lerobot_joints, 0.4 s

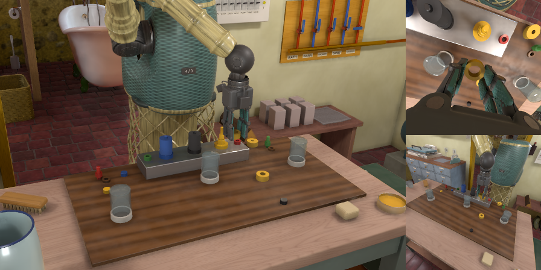R joints 134 13 40 104 -47 -53 51, 704 0 149, 1 0 -100, -10 100 0, 36. Torso joints 624. Camera 1878 -522 731, -85 30 -42, 32 95 3
{"j1.pos": 134.1, "j2.pos": 13.2, "j3.pos": 40.2, "j4.pos": 104.3, "j5.pos": -47.5, "j6.pos": -52.5, "j7.pos": 51.0, "grip.pos": 32, "t1.pos": 624.3}

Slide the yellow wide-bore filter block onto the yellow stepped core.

{"j1.pos": 139.1, "j2.pos": 15.2, "j3.pos": 41.6, "j4.pos": 108.1, "j5.pos": -45.1, "j6.pos": -55.0, "j7.pos": 51.3, "grip.pos": 27, "t1.pos": 623.6}
